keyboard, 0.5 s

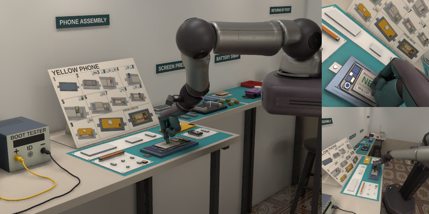R 24 494 1529, 0 100 0, -72 0 70, 0, tips 21 44 80, 17 49 125, 6 44 75, -10 40 66, -23 38 60. Camera 525, 0 24 97, 100 0 0

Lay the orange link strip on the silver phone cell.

> d1 r11 index 1 -3 -1
